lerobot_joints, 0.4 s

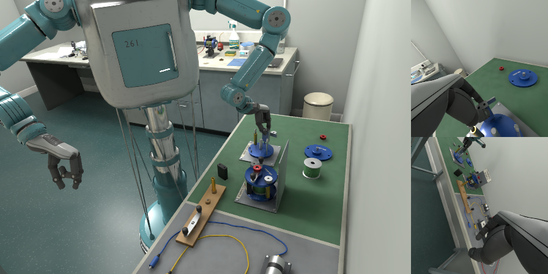R joints 33 64 -50 104 73 -40 -43, 459 -303 210, 31 -14 -94, 42 91 0, 12, tips 15 28 124, 15 65 126, 7 44 74. L joints 67 45 -124 105 50 -92 -152, 293 378 90, 26 19 -95, 51 -86 -4, 5, tips 16 -32 124, 16 -57 125, 6 -45 63. Torso joints 491. Base. Camera 1092 -105 656, -81 24 -53, 33 94 -9
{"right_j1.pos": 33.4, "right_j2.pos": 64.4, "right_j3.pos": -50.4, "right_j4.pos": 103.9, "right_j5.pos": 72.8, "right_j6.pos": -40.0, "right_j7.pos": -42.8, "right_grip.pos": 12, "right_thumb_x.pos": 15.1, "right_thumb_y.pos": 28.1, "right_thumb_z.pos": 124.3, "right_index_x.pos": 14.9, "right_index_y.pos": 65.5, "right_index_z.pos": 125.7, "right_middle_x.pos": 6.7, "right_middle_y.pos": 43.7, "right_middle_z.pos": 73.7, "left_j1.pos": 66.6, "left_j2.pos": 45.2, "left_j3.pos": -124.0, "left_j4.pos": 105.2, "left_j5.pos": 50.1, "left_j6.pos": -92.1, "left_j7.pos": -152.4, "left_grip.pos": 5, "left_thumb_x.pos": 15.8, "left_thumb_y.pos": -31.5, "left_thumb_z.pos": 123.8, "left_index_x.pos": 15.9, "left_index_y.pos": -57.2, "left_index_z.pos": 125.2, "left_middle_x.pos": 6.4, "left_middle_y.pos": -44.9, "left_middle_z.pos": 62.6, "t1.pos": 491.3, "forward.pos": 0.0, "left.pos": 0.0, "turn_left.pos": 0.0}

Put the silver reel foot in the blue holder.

{"right_j1.pos": 33.4, "right_j2.pos": 64.4, "right_j3.pos": -50.4, "right_j4.pos": 103.8, "right_j5.pos": 72.9, "right_j6.pos": -40.0, "right_j7.pos": -42.8, "right_grip.pos": 12, "right_thumb_x.pos": 15.0, "right_thumb_y.pos": 28.2, "right_thumb_z.pos": 124.3, "right_index_x.pos": 14.7, "right_index_y.pos": 65.3, "right_index_z.pos": 125.7, "right_middle_x.pos": 6.6, "right_middle_y.pos": 43.1, "right_middle_z.pos": 73.2, "left_j1.pos": 65.6, "left_j2.pos": 43.8, "left_j3.pos": -124.0, "left_j4.pos": 102.9, "left_j5.pos": 50.5, "left_j6.pos": -91.7, "left_j7.pos": -152.9, "left_grip.pos": 0, "left_thumb_x.pos": 17.6, "left_thumb_y.pos": -44.4, "left_thumb_z.pos": 120.3, "left_index_x.pos": 17.9, "left_index_y.pos": -45.3, "left_index_z.pos": 120.4, "left_middle_x.pos": 6.3, "left_middle_y.pos": -44.9, "left_middle_z.pos": 62.4, "t1.pos": 491.3, "forward.pos": -0.1, "left.pos": 0.1, "turn_left.pos": 0.0}
